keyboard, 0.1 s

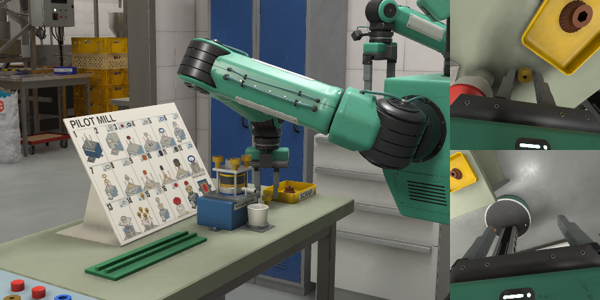R 440 136 1861, 1 100 0, 69 0 72, 110. L 111 407 1674, 1 100 0, 99 -1 -16, 34. Camera 440, 0 17 99, 100 0 0

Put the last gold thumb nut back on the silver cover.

L> x34
